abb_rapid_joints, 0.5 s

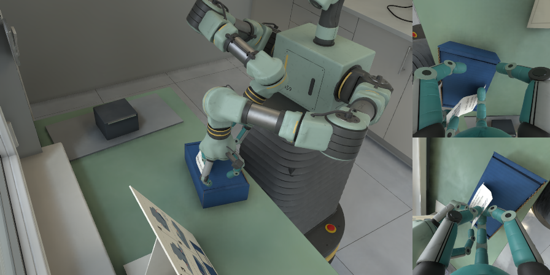R joints 119 0 -101 105 -126 109 89, 472 42 147, 49 -19 -85, -79 31 -53, 0, tips 0 -6 146, 6 5 145, -6 5 146. L joints 104 24 -95 85 -114 112 48, 540 108 104, 0 0 -100, 92 40 0, 60, tips 0 38 139, 33 -19 139, -33 -19 139. Torso joints 180. Base. Camera 1032 666 839, -49 -60 -63, -80 61 4
T_ROB_R: MoveAbsJ [119.4,-0.4,-101.5,104.8,-126.1,109.1,88.9], vmax, fine, tool0;
T_ROB_R: g_MoveTo 0.0;
T_ROB_R: Set_thumb [0.0,-6.4,146.5];
T_ROB_R: Set_index [5.5,4.9,145.1];
T_ROB_R: Set_middle [-5.6,4.9,145.8];
T_ROB_L: MoveAbsJ [104.1,23.9,-94.7,85.5,-114.0,112.1,48.2], vmax, fine, tool0;
T_ROB_L: g_MoveTo 59.5;
T_ROB_L: Set_thumb [0.0,37.6,138.8];
T_ROB_L: Set_index [32.6,-19.0,138.8];
T_ROB_L: Set_middle [-33.1,-18.6,139.2];
Set_torso [179.7];
Set_base [0.0,0.0,0.0];

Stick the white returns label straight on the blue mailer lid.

T_ROB_R: MoveAbsJ [115.4,-2.9,-103.0,108.8,-129.5,109.0,96.3], vmax, fine, tool0;
T_ROB_R: g_MoveTo 0.6;
T_ROB_R: Set_thumb [0.0,7.2,139.4];
T_ROB_R: Set_index [-7.0,-3.8,136.1];
T_ROB_R: Set_middle [9.0,-4.9,136.2];
T_ROB_L: g_MoveTo 59.6;
T_ROB_L: Set_index [32.3,-18.5,139.2];
T_ROB_L: Set_middle [-32.6,-19.4,139.3];
